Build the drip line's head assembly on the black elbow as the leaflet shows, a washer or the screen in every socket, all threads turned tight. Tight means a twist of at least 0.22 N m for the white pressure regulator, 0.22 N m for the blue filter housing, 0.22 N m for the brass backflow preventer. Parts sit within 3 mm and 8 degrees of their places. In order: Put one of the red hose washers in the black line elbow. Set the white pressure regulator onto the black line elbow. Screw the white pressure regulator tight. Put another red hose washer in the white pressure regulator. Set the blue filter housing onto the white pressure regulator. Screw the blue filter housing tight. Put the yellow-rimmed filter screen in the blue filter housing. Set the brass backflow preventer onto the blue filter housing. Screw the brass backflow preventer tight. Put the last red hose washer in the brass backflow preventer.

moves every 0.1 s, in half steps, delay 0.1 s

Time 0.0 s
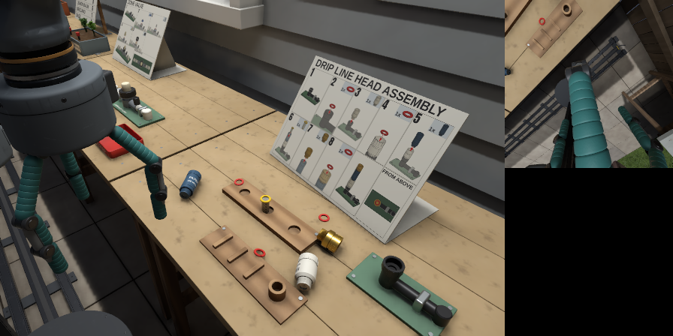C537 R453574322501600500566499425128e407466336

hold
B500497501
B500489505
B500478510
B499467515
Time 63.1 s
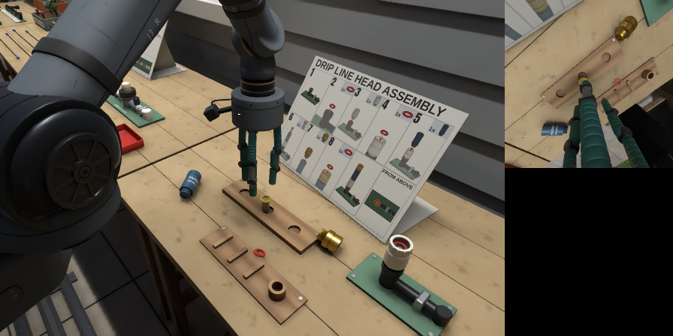C537 R500610391499600491576495436055e483495358

R409522571498430508500e448526563
R411522571500432508503e449526561
R410522573499430510500e448526563
R413522572499432510500e449530561
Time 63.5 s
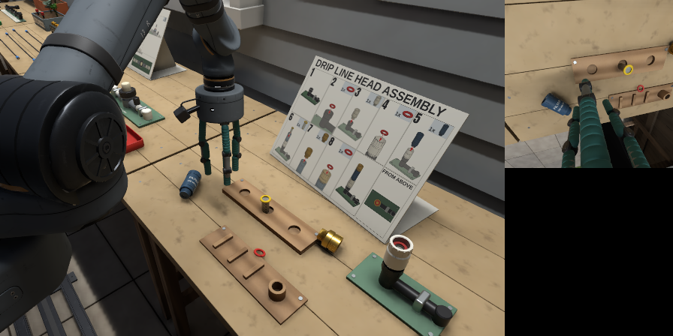C537 R480615407499599489599499483061e472501372

R420522566499438510500
R432522554500448508503
R452516539500464506500
R471510523501478504500
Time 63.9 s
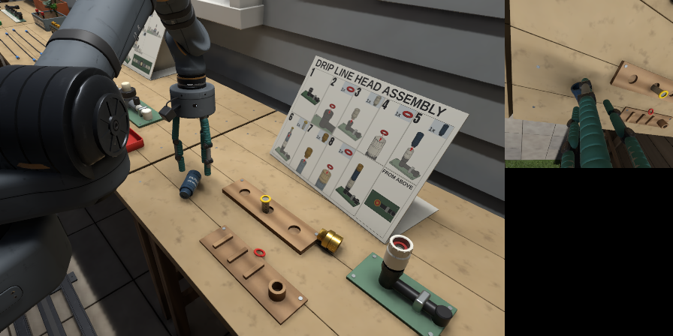C537 R464620420498599486596506526064e461507385

R487504509501490502500
hold
hold
R502500501500500500500
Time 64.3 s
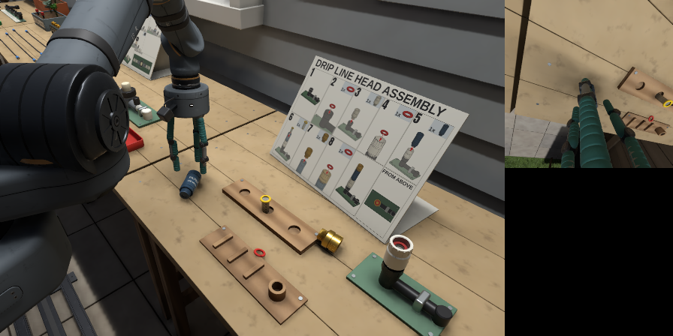C537 R461621422497599486594507533064e459509388

hold
hold
hold
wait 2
R498504499
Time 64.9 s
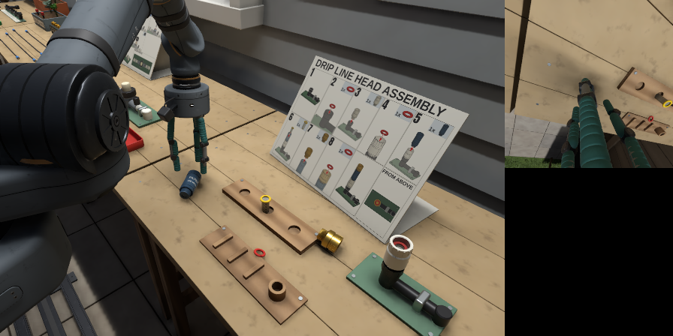C537 R462621422497599486594507533064e459509388

R498510499
R496522499
R496530499
R499534498
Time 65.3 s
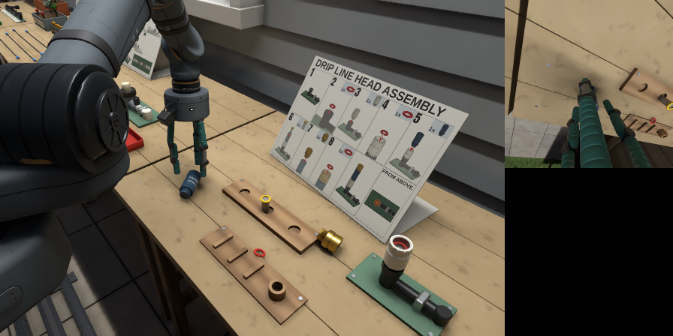C537 R461624422497599486594507533064e459511389

R499534496
R499526496
R501516498
hold
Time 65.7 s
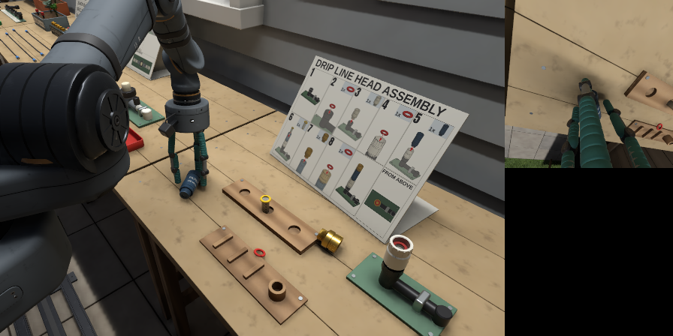C537 R461630421497599486594507533064e459515390

hold
R500500500502500501470
hold
hold
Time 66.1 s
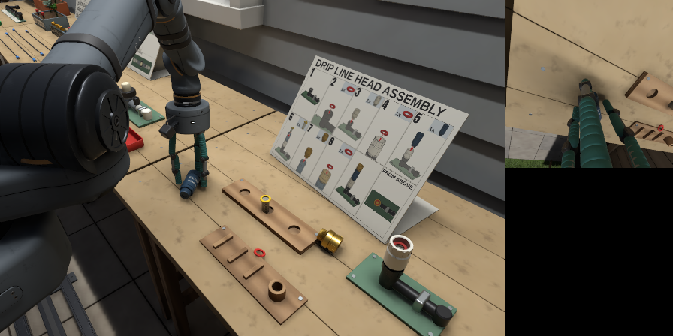C537 R461631421497599487594507533059e459515390

hold
hold
hold
hold
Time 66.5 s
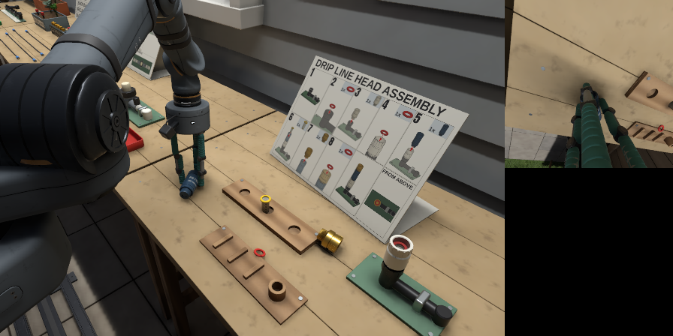C537 R461631421497599487594507533042e459515390

hold
hold
hold
R501490498499500498500
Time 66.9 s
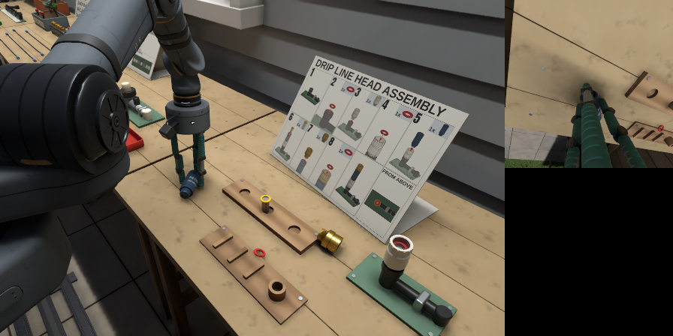C537 R461631421497599487594507533042e459515390

R503480495499502498500
R518468486498510491500
R537460470494518484500
R560456452490530475500
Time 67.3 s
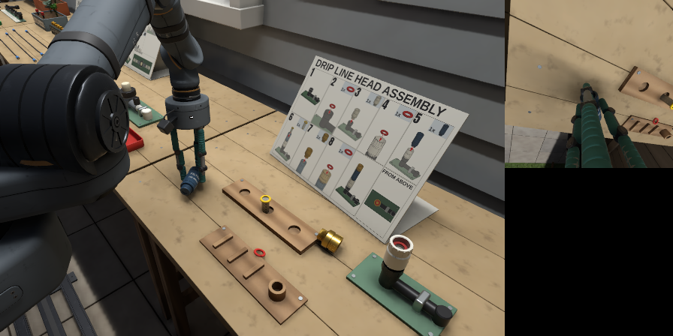C537 R464626419501599486596503528042e459512388

R577456438491538464500
R589458429491542456500e503476464
R595460424492546452500
R597460422496546451500
